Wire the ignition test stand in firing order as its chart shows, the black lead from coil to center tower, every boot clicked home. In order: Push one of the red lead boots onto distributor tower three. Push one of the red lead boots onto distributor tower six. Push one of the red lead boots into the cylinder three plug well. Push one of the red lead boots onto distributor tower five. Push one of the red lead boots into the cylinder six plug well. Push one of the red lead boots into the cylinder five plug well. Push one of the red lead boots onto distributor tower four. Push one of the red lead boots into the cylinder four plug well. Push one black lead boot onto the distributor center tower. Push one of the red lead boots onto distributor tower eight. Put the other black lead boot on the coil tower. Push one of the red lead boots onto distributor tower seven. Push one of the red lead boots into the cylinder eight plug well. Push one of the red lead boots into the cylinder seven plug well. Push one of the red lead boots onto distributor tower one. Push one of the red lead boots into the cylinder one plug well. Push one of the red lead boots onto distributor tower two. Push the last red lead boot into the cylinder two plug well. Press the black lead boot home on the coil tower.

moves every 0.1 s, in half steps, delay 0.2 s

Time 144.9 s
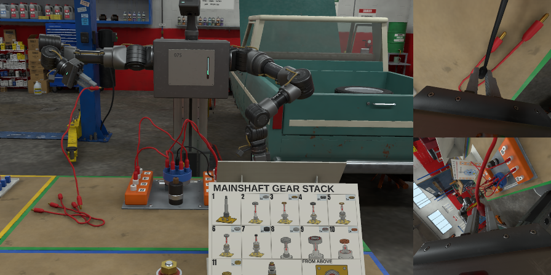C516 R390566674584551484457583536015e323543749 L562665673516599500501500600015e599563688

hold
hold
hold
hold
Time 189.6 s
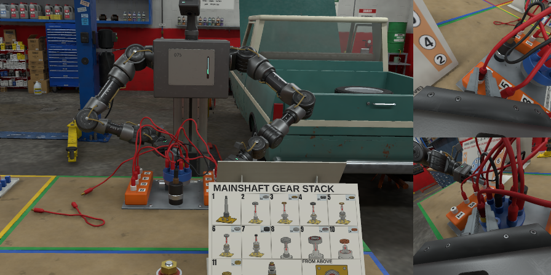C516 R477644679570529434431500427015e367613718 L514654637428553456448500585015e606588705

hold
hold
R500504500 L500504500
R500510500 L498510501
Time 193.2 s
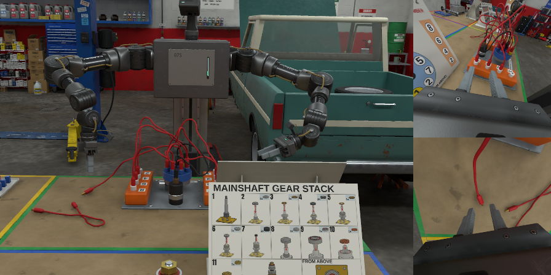C516 R383657658493599488548493413034e348558697 L557630652407532480479500598034e629570724

R499522498
R498508501499500503500
L498500501
hold
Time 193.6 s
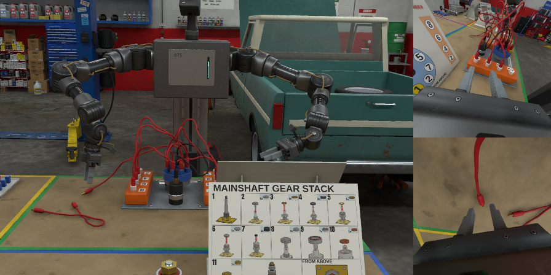C516 R382664657484598490553500415034e352561693 L558632652407532481480500598034e628571724

R502500499
hold
hold
hold
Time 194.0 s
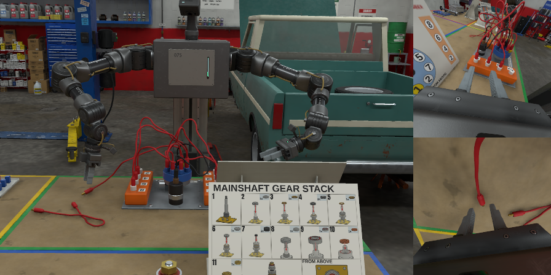C516 R382664657483598490552500415034e352561693 L558632652407532481480500598034e628571724

hold
R501514502500498500500
R501528502498496501500
R500536500
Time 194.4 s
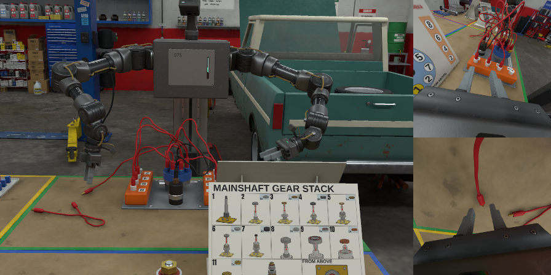C516 R382664657483598490553500415034e352562693 L558632652407532481480500598034e628571724

R500536500
R500530500
R499522503
R500512500
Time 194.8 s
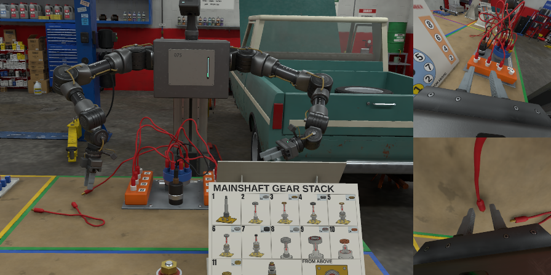C516 R382672657483598489554500416034e354566693 L558632652407532481480500598034e628571724

hold
hold
R500500500500500500466
hold
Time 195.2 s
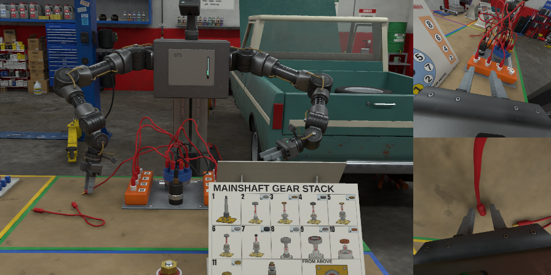C516 R382674657483598489554500416034e355567693 L558632652407532481480500598034e628571724

hold
hold
hold
hold
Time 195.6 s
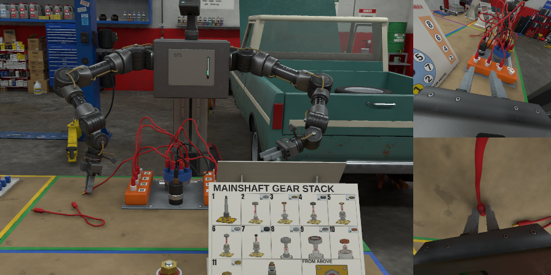C516 R382674657483598489554500416015e355567693 L558632652407532481480500598034e628571724

R501498502
R501486502
R500474500
R500462500
R500456500
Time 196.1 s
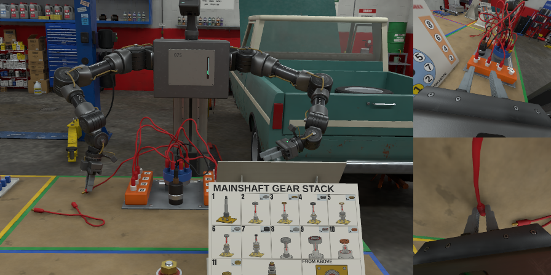C516 R382671657483598489554500416015e354566693 L558632652407532481480500598034e628571724

R498468501
hold
R500500500
hold
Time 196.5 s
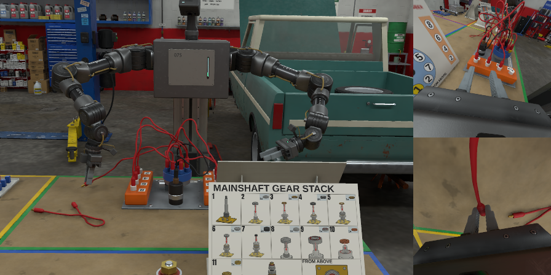C516 R382665657483598489554500416015e352562693 L558632652407532481480500598034e628571724

hold
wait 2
R500496500
R501482502
R503462505
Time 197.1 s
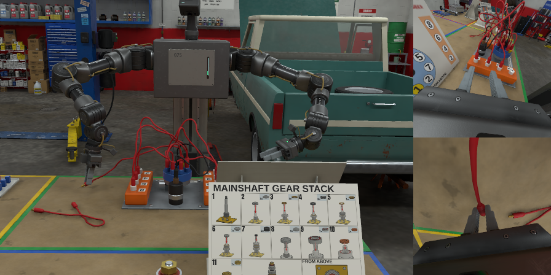C516 R382665657483598489554500416015e352562693 L558632652407532481480500598034e628571724

R511446514501500497500e487466506
R521438530503502489500e477460516
R535440549505506474500
R548448566509512457500
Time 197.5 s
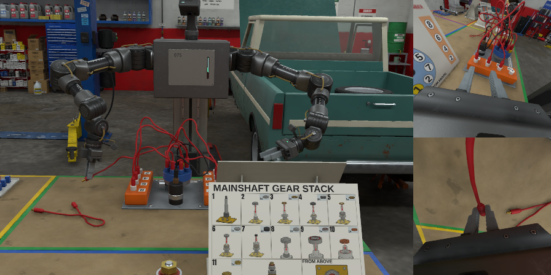C516 R383656659485598489554499416015e349556695 L558632652407532481480500598034e628571723

R563460579515516444500
R575468583516516436500
R585468579519516432500
R590464573522516430500
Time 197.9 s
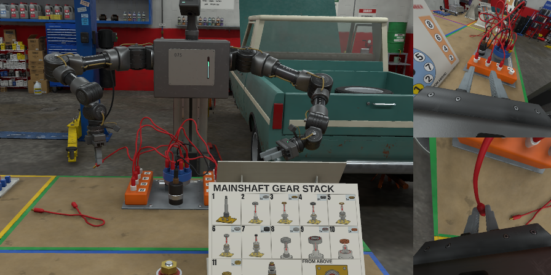C516 R395646674516599496544489411015e337553711 L558632652407532481480500598034e628571723

R598462564525514430500
R602462554526512432500
R605468548529512433500e498528513
R608472541530510434500
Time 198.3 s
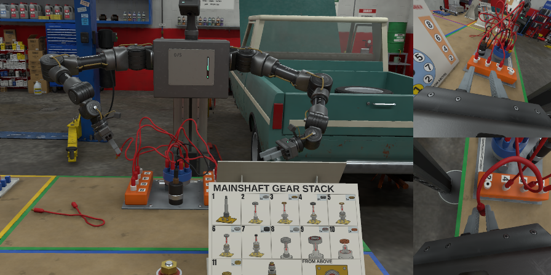C516 R415639689561579507528487405015e331557723 L558632652407532481480500598034e628571723

R613478534526508444500
R615482530522506456500
R619482525514504473500
R621478521506504487500
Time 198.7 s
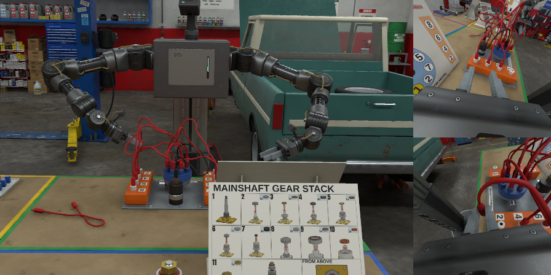C516 R438633697588545515518497402015e335567719 L558632652407532481480500598034e628571723

R624478514501508497500e553546441
R626480509499514503500e563546435
R626482502501518506500
R626486497501520506500
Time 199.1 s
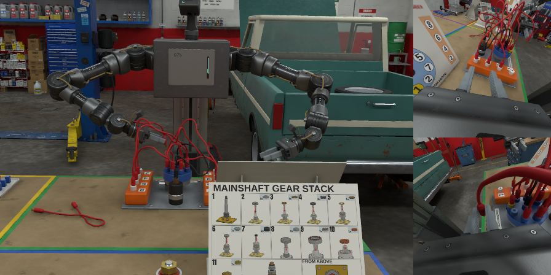C516 R463629701592537513514500401015e346577707 L558632652407532481480500598034e628571723

R626492495500522507500
R627496496500522507500e621560437
R628494498501524506500e633554441
R627494499501524506500
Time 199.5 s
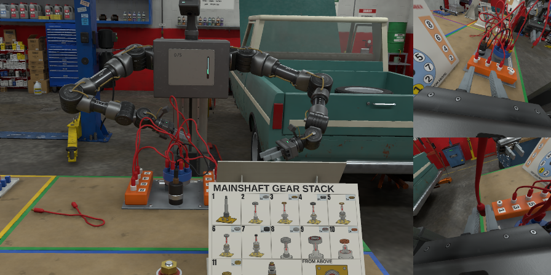C516 R490626701591541500499502400015e367590693 L558632652407532481480500598034e628571723

R627496499500524507500
R627498499500522507500
R615502492501522506500
R601508484500524504500
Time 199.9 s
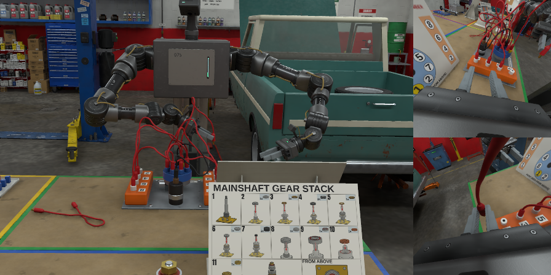C516 R517625701588545486483502401015e398599685 L558632652407532481480500598034e628571723

R572520479500524504500e588528513
R537528472500524504500
R497534469500522504500
R461536468499522503500
